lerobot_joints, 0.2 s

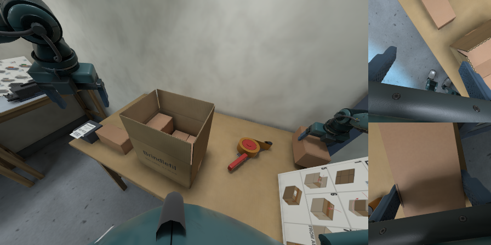R joints 91 70 -121 51 -74 50 13, 469 -679 117, 24 -17 -96, -56 -83 1, 89. L joints 136 50 -118 109 -79 90 64, 454 270 397, 25 20 -95, 23 -96 -15, 100. Torso joints 482. Base. Head -4 41. Camera 114 -7 598, 75 -5 -66, -7 -100 0
{"right_j1.pos": 91.0, "right_j2.pos": 70.1, "right_j3.pos": -121.5, "right_j4.pos": 50.9, "right_j5.pos": -73.9, "right_j6.pos": 50.5, "right_j7.pos": 12.7, "right_grip.pos": 80, "left_j1.pos": 136.0, "left_j2.pos": 50.1, "left_j3.pos": -117.8, "left_j4.pos": 109.3, "left_j5.pos": -79.4, "left_j6.pos": 90.5, "left_j7.pos": 64.1, "left_grip.pos": 91, "t1.pos": 481.8, "forward.pos": 0.0, "left.pos": 0.0, "turn_left.pos": 0.0, "pan.pos": -4.0, "tilt.pos": 41.1}

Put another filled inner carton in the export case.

{"right_j1.pos": 103.2, "right_j2.pos": 76.1, "right_j3.pos": -122.8, "right_j4.pos": 67.5, "right_j5.pos": -87.8, "right_j6.pos": 57.3, "right_j7.pos": 26.3, "right_grip.pos": 69, "left_j1.pos": 136.1, "left_j2.pos": 50.2, "left_j3.pos": -117.9, "left_j4.pos": 109.4, "left_j5.pos": -79.4, "left_j6.pos": 90.5, "left_j7.pos": 64.2, "left_grip.pos": 91, "t1.pos": 482.0, "forward.pos": 0.0, "left.pos": 0.2, "turn_left.pos": 0.0, "pan.pos": -4.0, "tilt.pos": 41.1}
